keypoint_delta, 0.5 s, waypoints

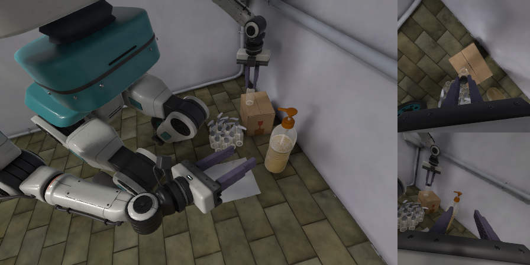R 45 420 259, 78 24 57, 62 -29 -73, 64. L 167 562 737, 0 100 0, 92 0 -39, 23. Camera 833, -11 76 64, 99 15 0

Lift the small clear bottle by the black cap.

R500500500 L498476494493500505510500497
